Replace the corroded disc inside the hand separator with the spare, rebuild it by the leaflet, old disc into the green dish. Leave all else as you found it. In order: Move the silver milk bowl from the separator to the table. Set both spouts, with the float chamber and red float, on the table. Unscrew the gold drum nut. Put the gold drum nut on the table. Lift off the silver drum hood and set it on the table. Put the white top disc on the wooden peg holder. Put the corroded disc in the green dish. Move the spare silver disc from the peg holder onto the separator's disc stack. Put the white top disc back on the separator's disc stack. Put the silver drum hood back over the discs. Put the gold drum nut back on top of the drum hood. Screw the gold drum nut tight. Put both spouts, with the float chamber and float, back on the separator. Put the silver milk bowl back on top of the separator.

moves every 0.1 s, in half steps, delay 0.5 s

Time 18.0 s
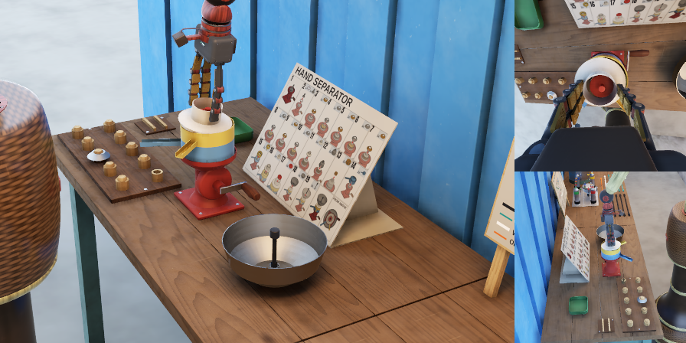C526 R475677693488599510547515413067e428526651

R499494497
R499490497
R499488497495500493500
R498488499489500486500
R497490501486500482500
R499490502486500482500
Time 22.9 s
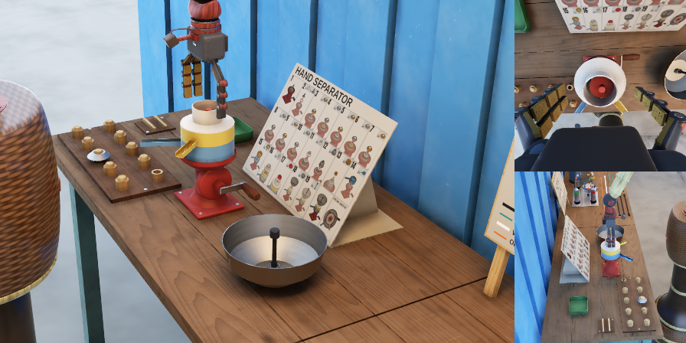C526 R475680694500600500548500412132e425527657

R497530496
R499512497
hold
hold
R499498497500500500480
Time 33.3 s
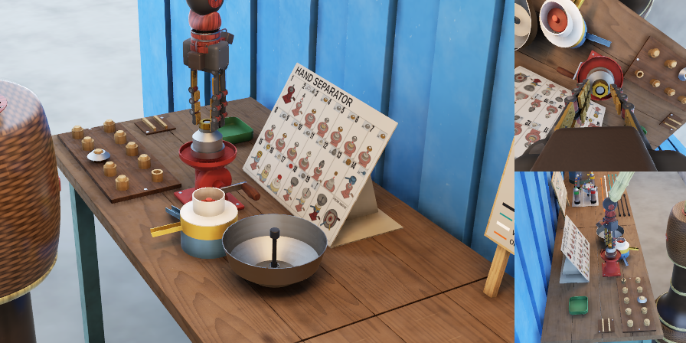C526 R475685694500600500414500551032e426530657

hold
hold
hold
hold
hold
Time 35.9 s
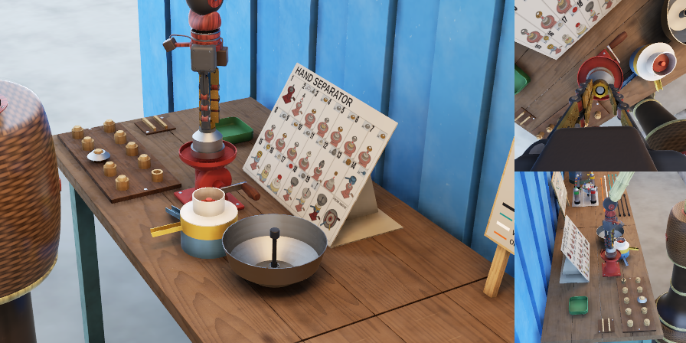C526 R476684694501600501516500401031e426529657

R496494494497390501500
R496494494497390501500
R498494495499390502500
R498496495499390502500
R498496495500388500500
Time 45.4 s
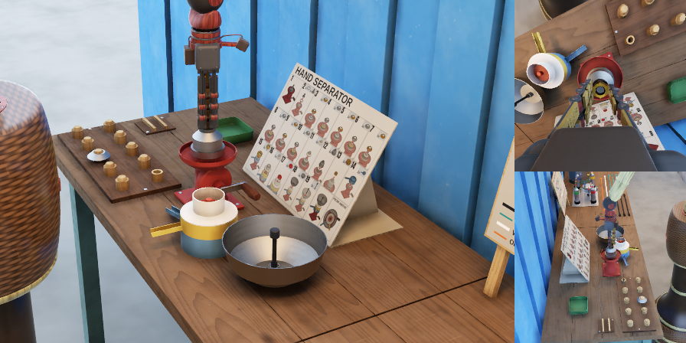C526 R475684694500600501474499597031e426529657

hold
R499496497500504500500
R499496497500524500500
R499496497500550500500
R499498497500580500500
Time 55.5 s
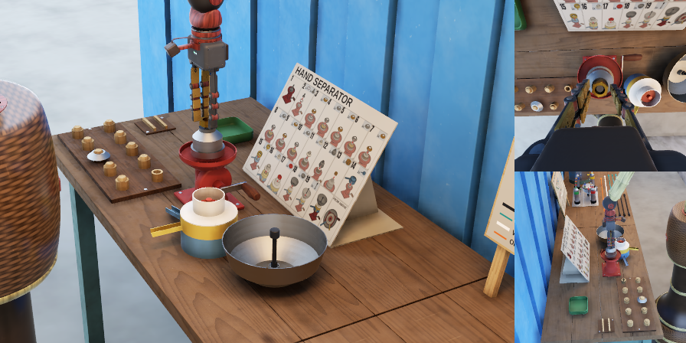C526 R475683694500600500529500404043e425529657

R497496496500540500500
hold
R499496497500502500500
R499498497500500500478
hold
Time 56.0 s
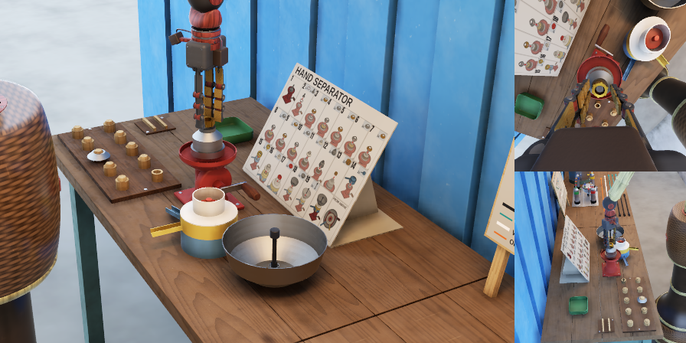C526 R475683694500600500436500423043e425529656

hold
R499496497
hold
hold
hold
hold
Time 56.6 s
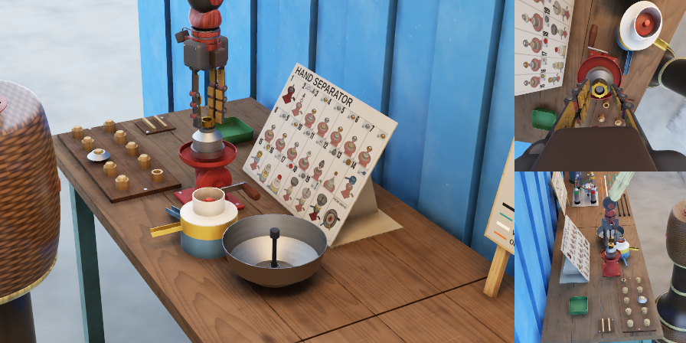C526 R475683694500600500431500428043e425529657

hold
hold
hold
hold
R497496496500474500500
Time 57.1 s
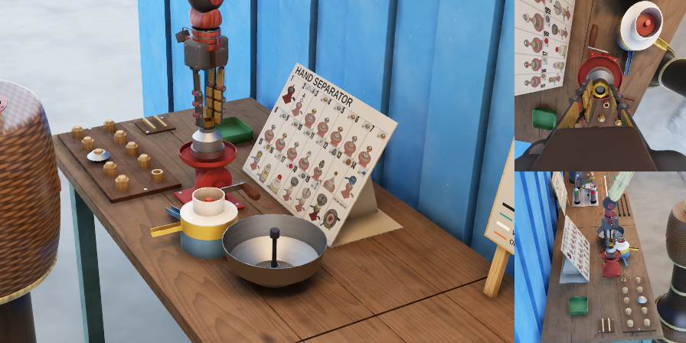C526 R476683694500600500431500428031e425529657

R497496496500446500500
R497496496502416501500
R498496495502396501500
R498496495502384501500
R498496495502382501500
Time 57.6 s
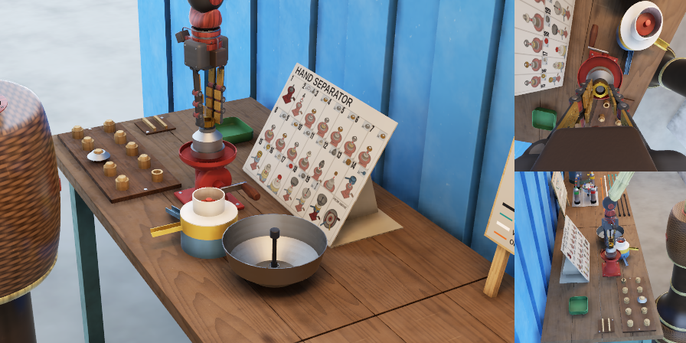C526 R476683694500600500435500424031e425529657

R498496495502380501500
R498496495501380503500
R498496495501382503500
R498496495499382502500
R498496495499382502500
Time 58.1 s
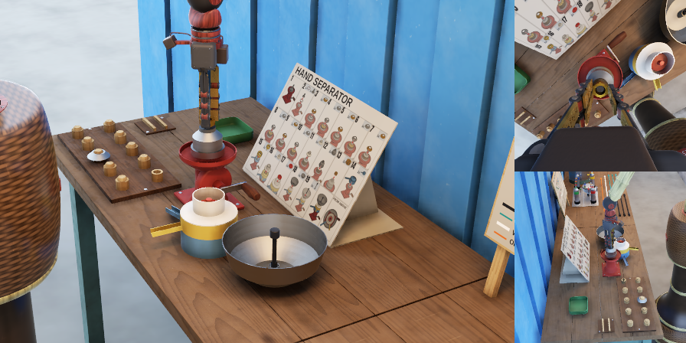C526 R476683694501600500508500400031e425529656

R498496495499382502500
R498496495499382502500
R498496495499382502500
R498496495499382502500
R498496495499384502500
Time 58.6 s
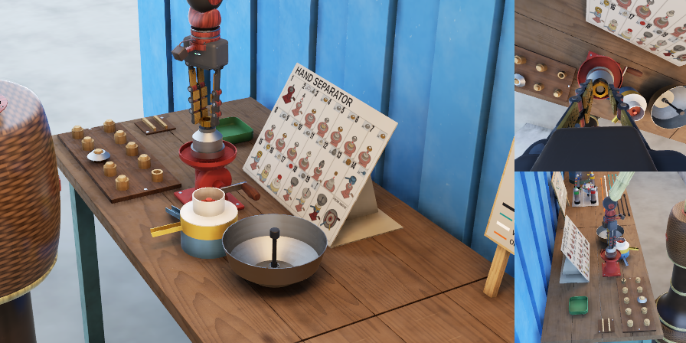C526 R476683694501600500594499466031e425529656

R498496495499402502500
R500496496499426502500
R500498496500458500500
hold
R498496495500496500500
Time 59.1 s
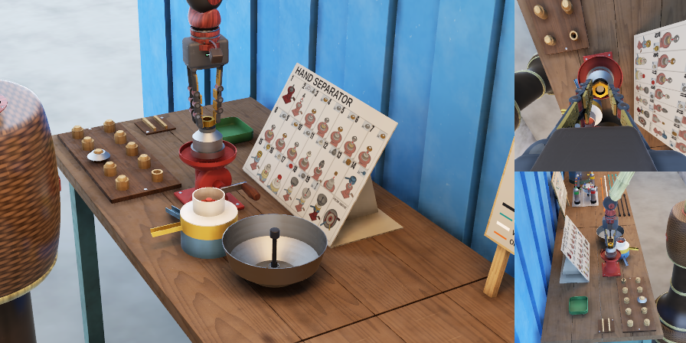C526 R475683694501600501583499555031e425529656

hold
hold
R500486496
R501472494
R510462485498504499500
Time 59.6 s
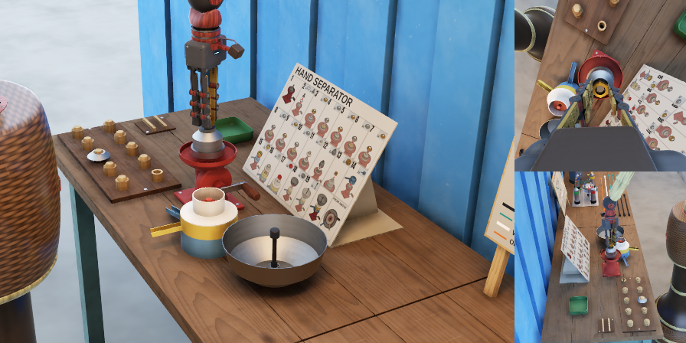C526 R475683694500600501551500586031e425529656

R521460475500510500500
R539476457500524500500
R553492442500536500500
R551506442500534500500
R543508454500526500500
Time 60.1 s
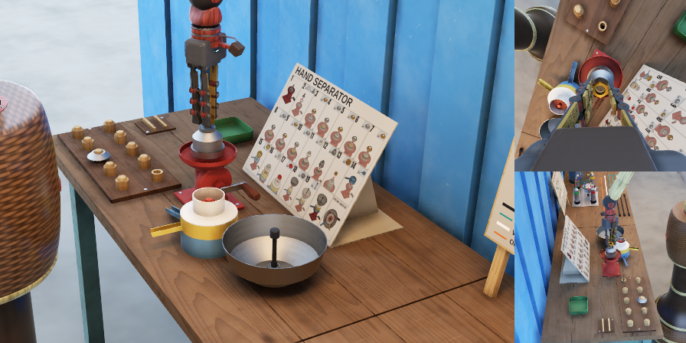C526 R476679693500600500551500586031e424526655

R533522460498524499500
R531536460498530499500
R539558452499548497500
R547574445501562498500
R551584441501568498500
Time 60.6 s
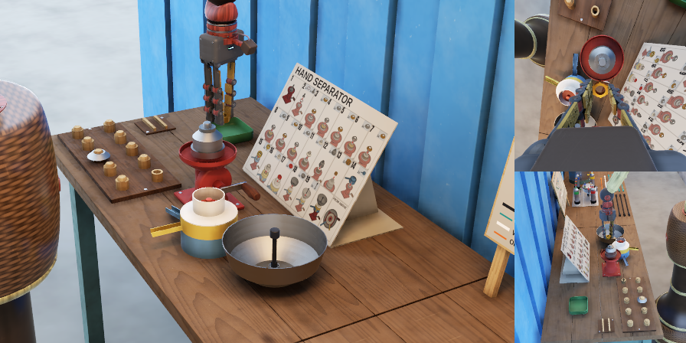C526 R488677681499600501571500571031e429527648

R553586442499566497500
R549586442499562497500
R547584445499556497500
R537578456501544498500
R527574469499528497500
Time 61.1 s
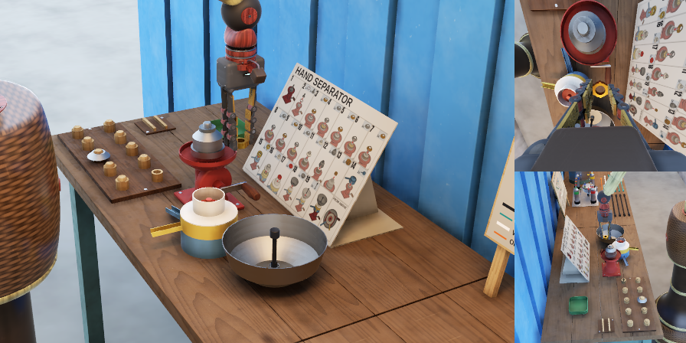C526 R497691670499600500592501540031e442539644

R513578482499514497500
R504582493
R498568499
R500548500
R500528500
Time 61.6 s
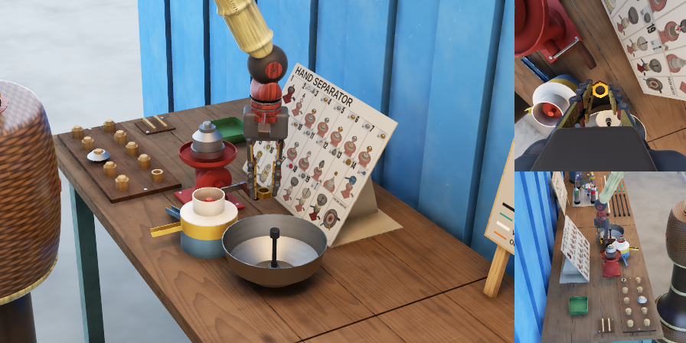C526 R510716657499600500600501491031e455558639

R496520500
R498508499
hold
R498498499
hold
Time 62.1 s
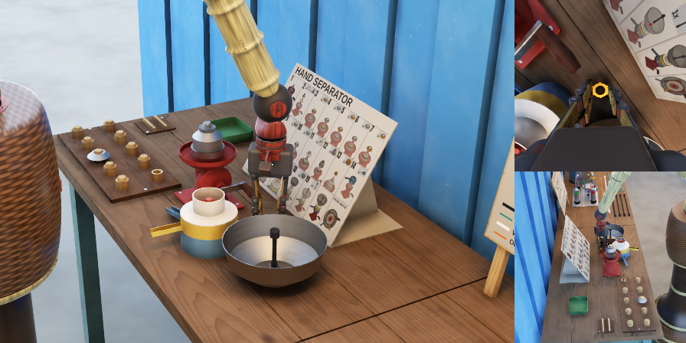C526 R511731656500600500599500489031e460572640

R498498499500500500515
hold
hold
hold
hold
hold
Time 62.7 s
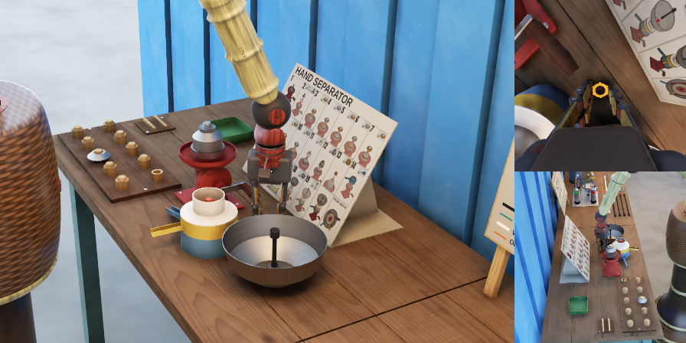C526 R511733656500600500599500489031e460573640

hold
hold
hold
hold
R497498501
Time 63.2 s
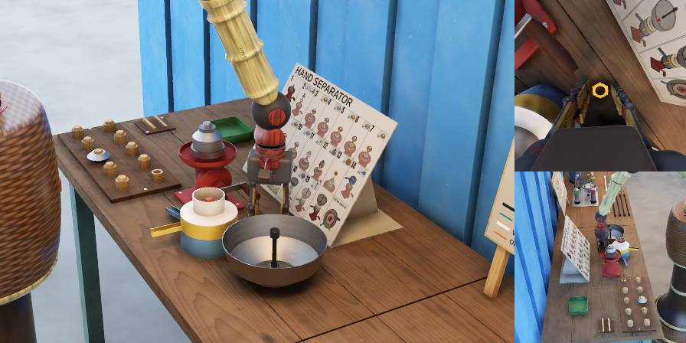C526 R511733656500600500599500489046e460573640

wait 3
R498484499
R498468499
R500440500
R498418499
R500396500
R497386501
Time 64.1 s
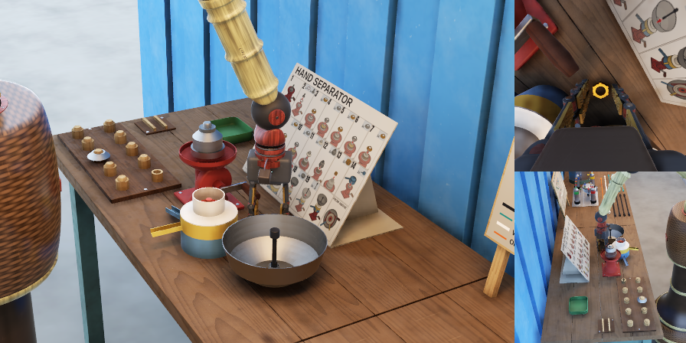C526 R510733656500600500599500489046e460573640

R496384505
R488388512499504502540
R472398529499520502540
R455408547499536502540
R442420559499550502540
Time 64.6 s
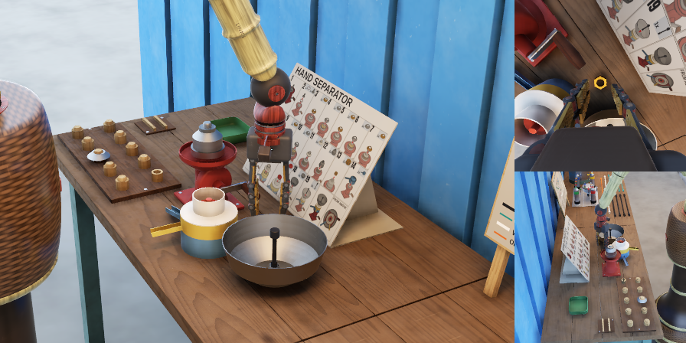C526 R510715656501600500599499489046e454555638

R437426565499558502539
R430438570501564503500
R425452575501566503500
R421470579501564503500
R423482580499560502500
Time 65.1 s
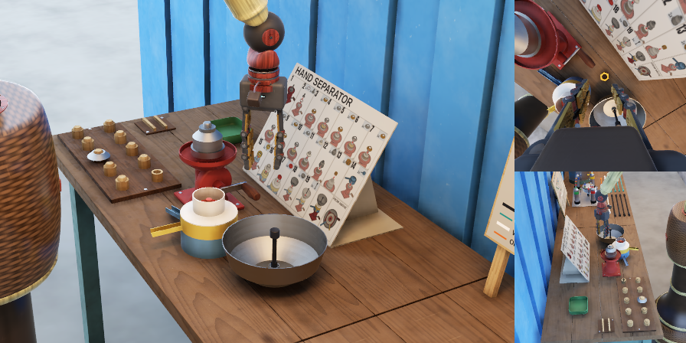C526 R504689663501600500596499472052e441535641

R432498571500550500500
R443512557502538501500
R460538536501520503500
R478558518
R491568505502500501500
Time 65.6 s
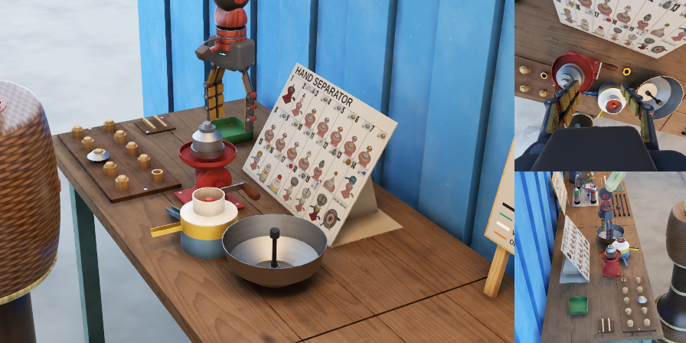C526 R486677682501600500567499425087e427526650

R498564499
R499548497
R497530496503500499469
R496510498
R497502496
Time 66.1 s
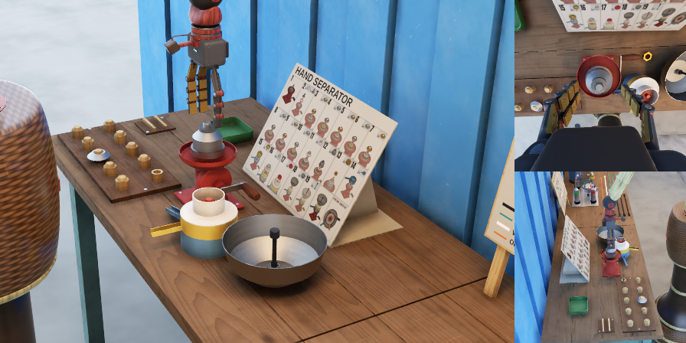C526 R475686694500600499548499412088e427532658

R499498497500500500500
R499498497
hold
hold
hold
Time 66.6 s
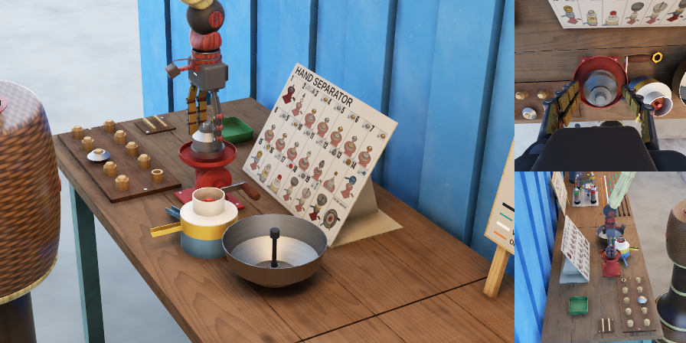C526 R475695694500600500548500412088e430537660

hold
hold
hold
hold
R499486497
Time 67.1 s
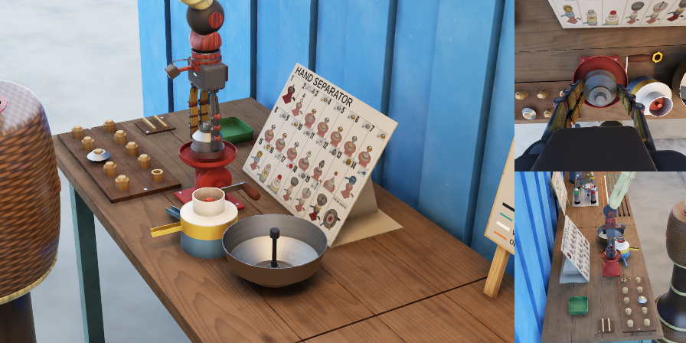C526 R475696694500600500548500412067e430538660

R499474497
R499456497
R498442499
R500426500
R498418504
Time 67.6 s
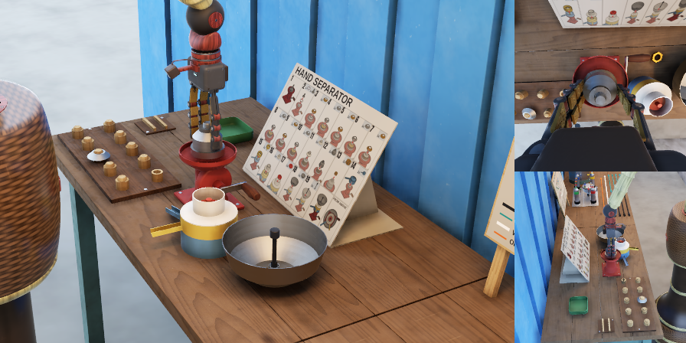C526 R475695694500600500548500412066e430537660

R493430519
R485452539
R479478565
R473498582
R471510577
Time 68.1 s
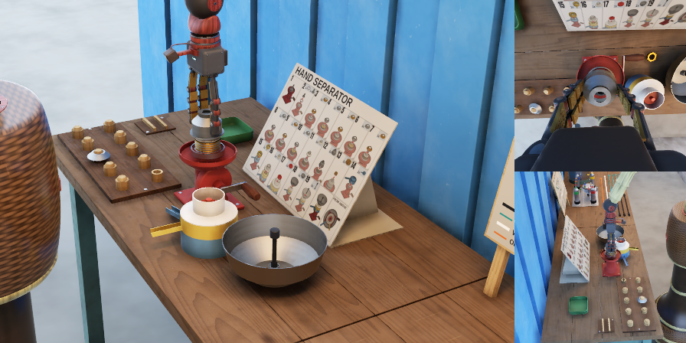C526 R475682694501600500548500412066e424527656

R477516565
R480532550
R481554542
R483576543
R484590546
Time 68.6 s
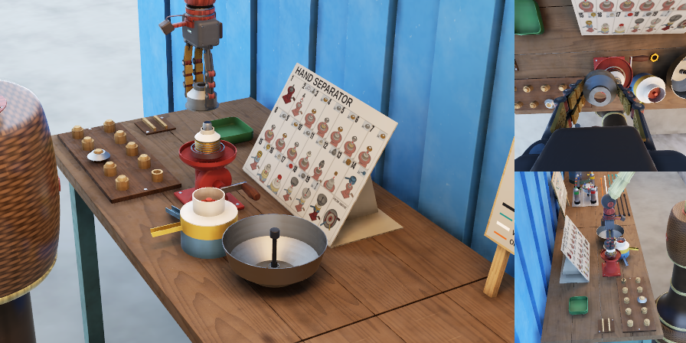C526 R471675709500600499548499412066e419528663

R483600543
R483602539
R486604529
R489602523
R494598513
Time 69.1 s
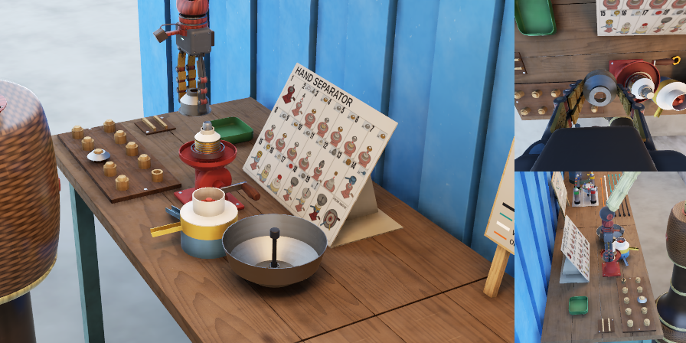C526 R466689723500600499548499412066e422541675

R498588504
R499566497
R499544497
R499526497
R498518495
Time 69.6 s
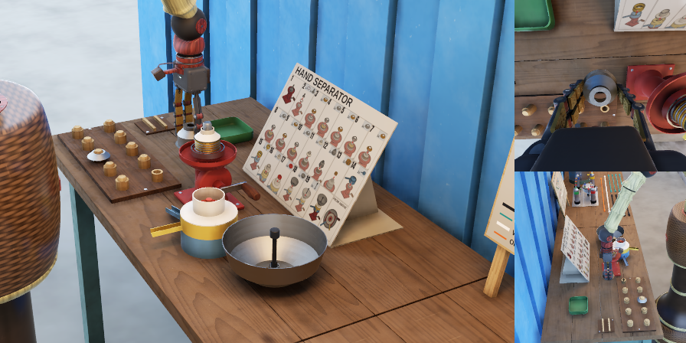C526 R463719733500600499548499412066e425563687

R499508497
hold
hold
hold
R499498497500500500515
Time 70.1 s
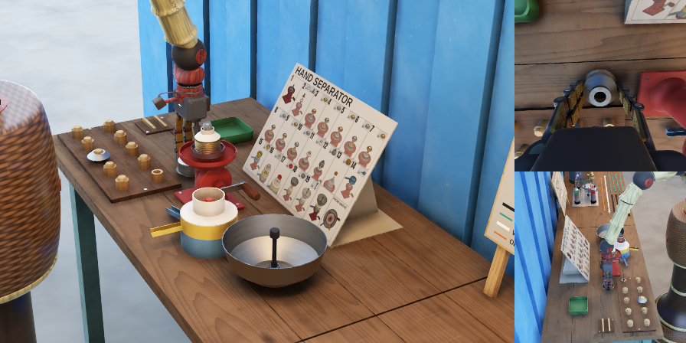C526 R463731733500600500548500412066e427573689

hold
hold
hold
hold
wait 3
R499492497
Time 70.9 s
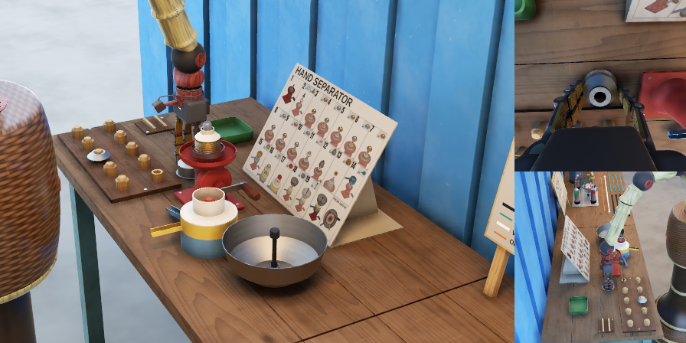C526 R463732733500600500548500412068e427573689

R499484497
R499468497
R499448497
R498430499
R498414499
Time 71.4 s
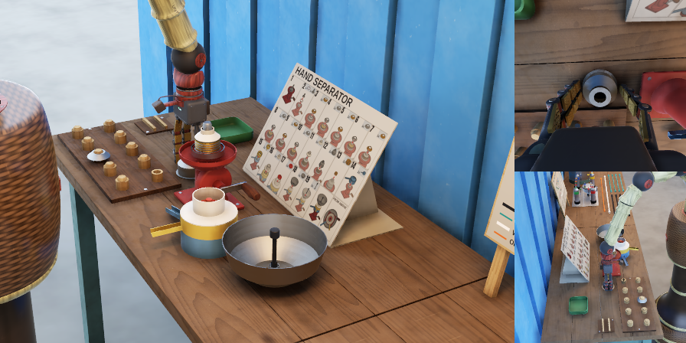C526 R463732733500600500548500412081e427573689

R496412498
R498420499
R499440497
R499460497
R501476498
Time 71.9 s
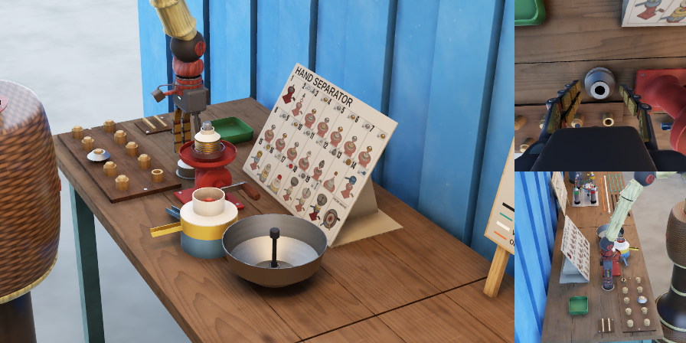C526 R462718733500600500548500412081e425562686

R498488499
hold
hold
hold
hold
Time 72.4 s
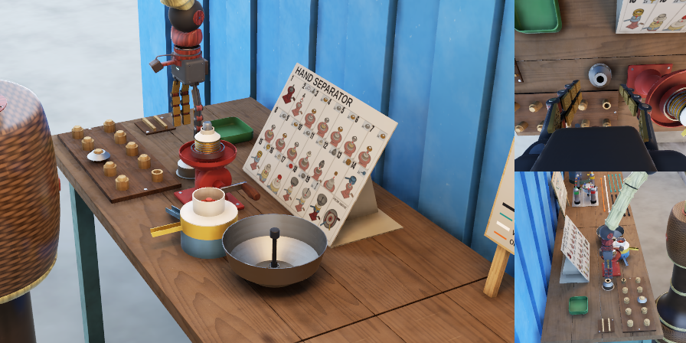C526 R462705733500600500548500412081e422552683

hold
R500496496
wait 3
R501486494500500500464
R503474488
R506454478
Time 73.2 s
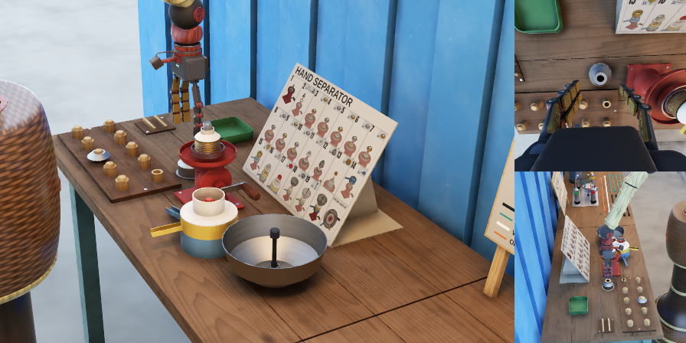C526 R462704733500600500548500412081e422551683

R509438469
R513418460
R515410452500500500500
R518414440
R525428427
R529450414
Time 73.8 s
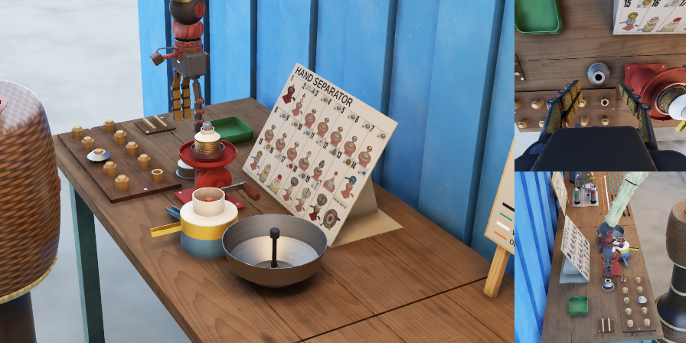C526 R463699730500600500548500412075e421545679

R532470404
R531488406
R526500415
R517518437
R511534459
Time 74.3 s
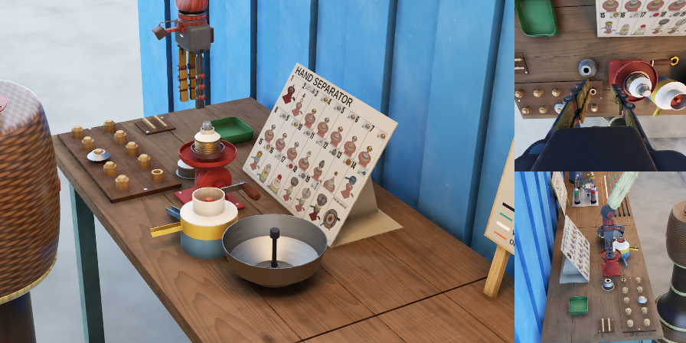C526 R469678713500600501548500412045e419529665

R506540478
R503538490
R498530495
R497520496
R499508497
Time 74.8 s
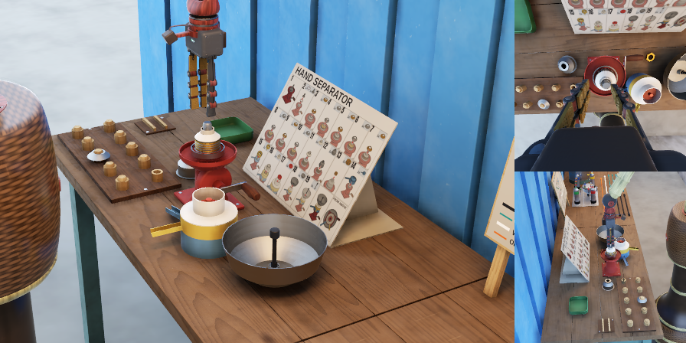C526 R475680695500600500548500412045e424528656

hold
hold
R499496497500500500474
hold
hold
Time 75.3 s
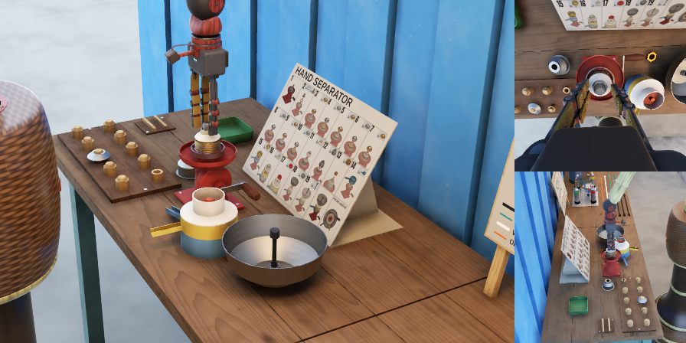C526 R475688694500600500548500412045e427533658

hold
hold
hold
hold
hold
hold
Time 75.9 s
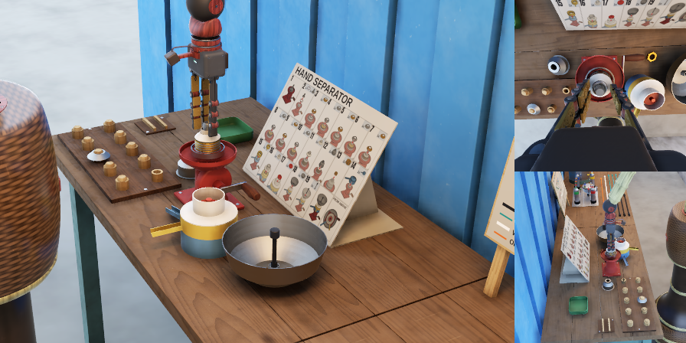C526 R475688694500600500548500412031e427533658

hold
hold
hold
R499490497
R499482497
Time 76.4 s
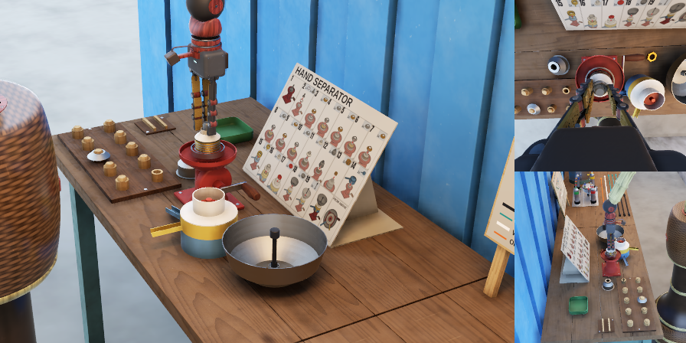C526 R475688694500600500548500412029e427533658

R498472499
R499464497
R499456497
R499450497
R497460496
R499472497
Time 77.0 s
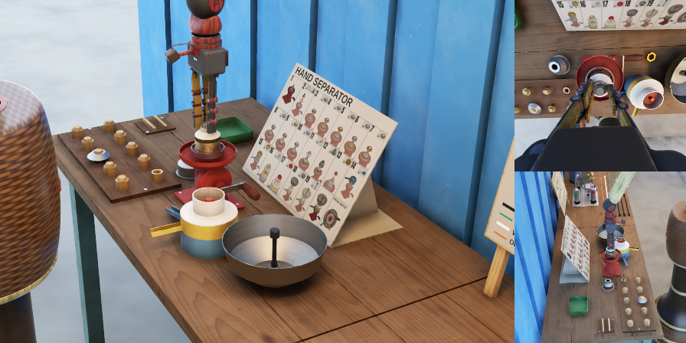C526 R475685694500600500548500412029e426531657

R499486497
hold
hold
hold
R491494505
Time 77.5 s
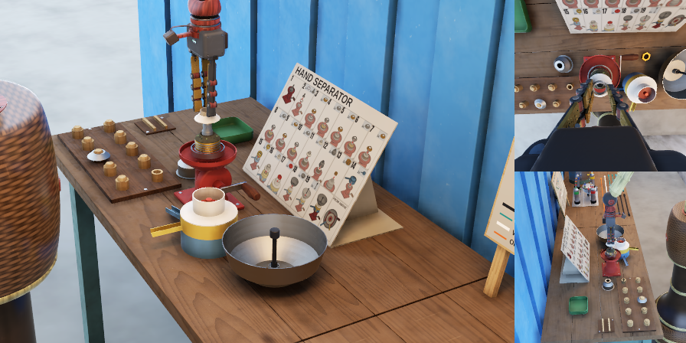C526 R475676694500600500548500412029e422525654

R480490514
R461486534
R445486549
R436502558
R433522559
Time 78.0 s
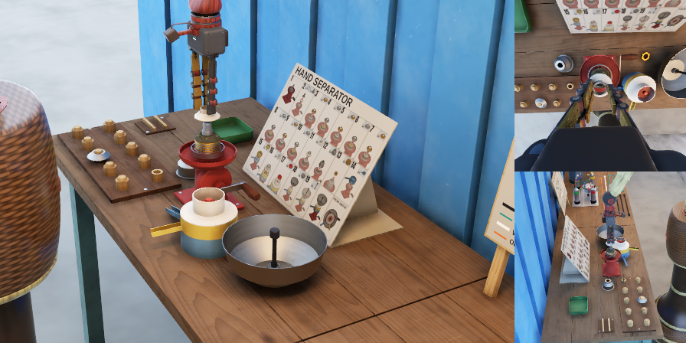C526 R475675694500600500548500412029e422525654

R433546559
R436562558
R438576554
R438578554
R438578554
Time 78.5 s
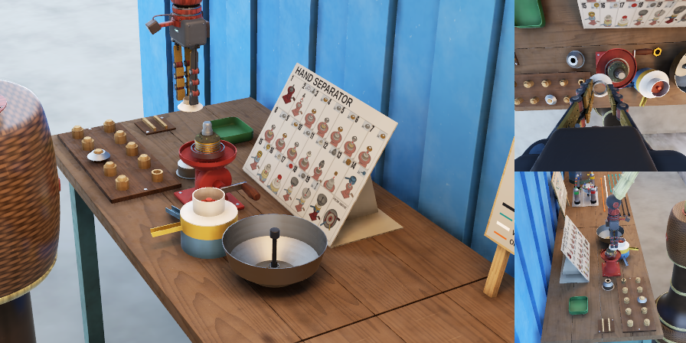C526 R462676707501600499548499412029e415524662

R438576554
R439578552
R442578550
R454578540
R470574525
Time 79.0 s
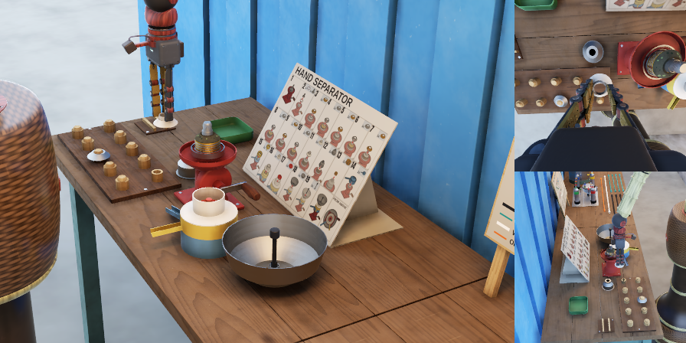C526 R446695723500600499548499412029e412537677

R486560511
R496544500
R499530497
R500524496
R499512497
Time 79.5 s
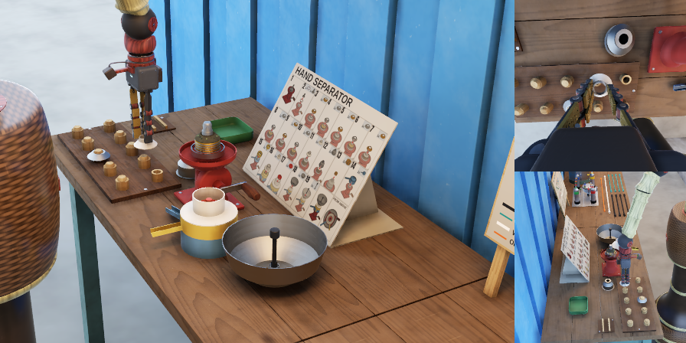C526 R433715735500600499548499412029e409554691

hold
R499498497
hold
hold
hold
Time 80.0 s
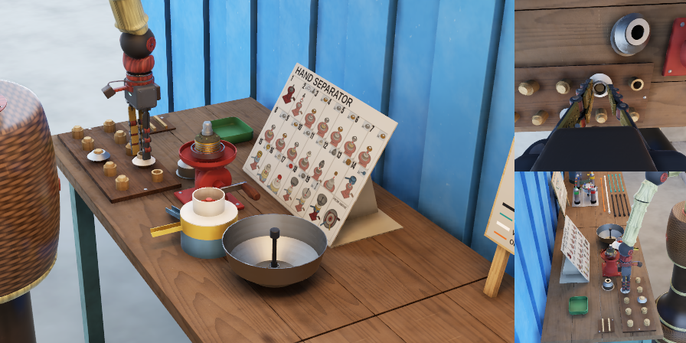C526 R433724735500600500548500412029e410561694

R499498497500500500517
hold
hold
hold
hold
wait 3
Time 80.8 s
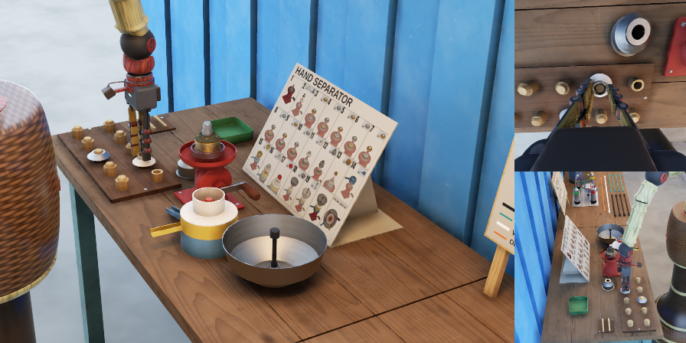C526 R433724735500600499548500412032e410561694

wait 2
R499484497
R502468496
R510440489
R520420478500500500526
R536410464
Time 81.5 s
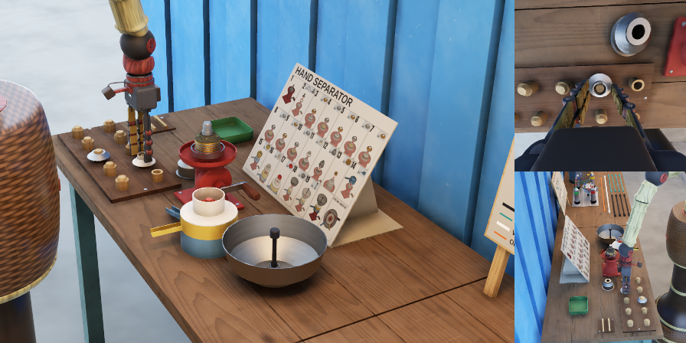C526 R433724735500600500548500412046e410561694

R548408452500500500500
R556408445
R556408445
R556410445
R557410443
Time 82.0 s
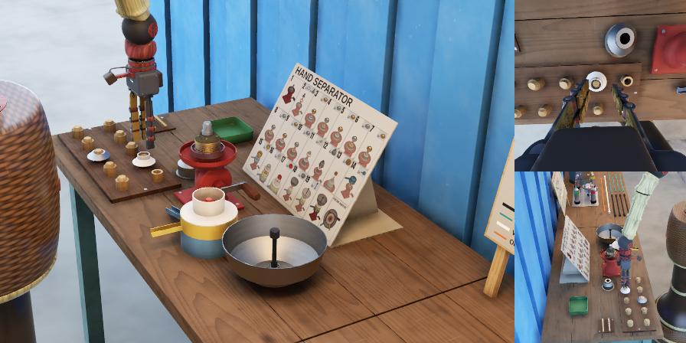C526 R438708730500600500548500412046e410549687

R562420437
R569432432
R577452424
R581472422
R571494428
